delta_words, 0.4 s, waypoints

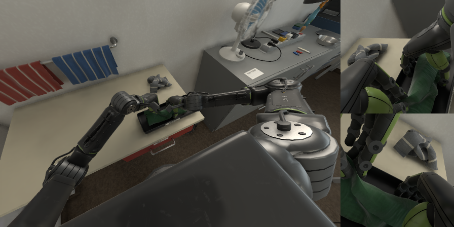R 6 548 369, -19 98 -3, -40 -5 91, 66, tips 15 6 124, 21 87 125, 4 87 125, -13 87 122, -27 89 109. L -70 488 335, 23 97 0, -29 7 -96, 0, tips 16 -33 125, 22 -47 125, 4 -47 126, -13 -47 121, -28 -49 109. Base. Head -26 57. Camera 1349, 0 84 54, 100 0 0

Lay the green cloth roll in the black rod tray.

R near 1 tipaway 0 close 2t500501501i500500500m500500500r500500500l500500500 L down 7t501483495i498509496m501506497r500500500l500500500 B500500500
